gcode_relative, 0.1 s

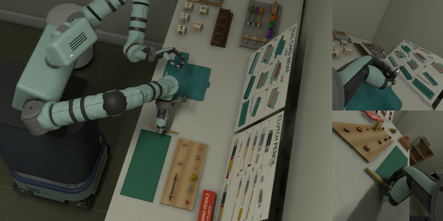R 566 -46 4, 0 0 -100, -6 -100 0, 0, tips 15 30 90, 15 48 92, 6 37 55. L 579 213 129, 87 -41 -26, -43 -90 0, 10, tips 12 -27 105, 18 -50 105, 3 -50 106. Base. Camera 791 -1051 1777, -11 52 -84, 97 24 2

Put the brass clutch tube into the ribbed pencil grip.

T1 G91 G1 X0.4 Y0.0 Z9.7 A0.0 B0.0 C0.0 S0.2
T2 G91 G1 X0.0 Y0.0 Z0.0 A0.0 B0.0 C0.0 S0.0
